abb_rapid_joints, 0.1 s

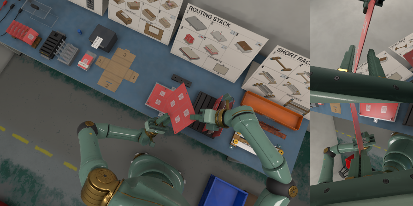R joints 93 18 -68 89 135 -94 -100, 459 59 307, -19 60 -78, 27 -73 -63, 1. L joints 37 47 -85 106 -85 -92 -70, 431 149 189, 67 -32 67, 27 -73 -62, 28. Torso joints 312. Base. Camera 290 151 1101, 18 9 -98, 48 -87 0
T_ROB_R: MoveAbsJ [92.8,17.6,-68.3,89.4,135.3,-93.6,-100.3], vmax, fine, tool0;
T_ROB_R: g_MoveTo 1.4;
T_ROB_L: MoveAbsJ [37.1,46.6,-85.0,106.2,-84.6,-92.3,-70.3], vmax, fine, tool0;
T_ROB_L: g_MoveTo 27.6;
Set_torso [312.2];
Set_base [0.0,0.0,0.0];

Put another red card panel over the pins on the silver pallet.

T_ROB_R: g_MoveTo 0.4;
T_ROB_L: MoveAbsJ [37.7,46.5,-84.8,106.4,-84.3,-91.4,-70.9], vmax, fine, tool0;
Set_base [0.0,-0.1,0.0];
